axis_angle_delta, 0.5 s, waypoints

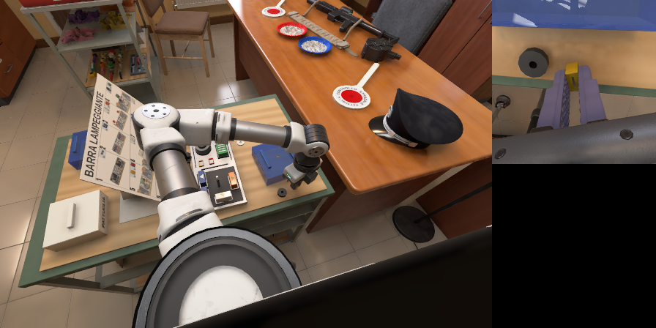R 524 -268 55, 0 0 -100, 35 -94 0, 11. Base. Camera 239 -19 674, 54 -15 -83, -26 -97 0

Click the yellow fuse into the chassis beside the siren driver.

position: 4.5 7.4 5.0; rotation: -0.01 0.02 -1.00 5.0; gripper: 0.0
base: 0.0 0.0 0.0
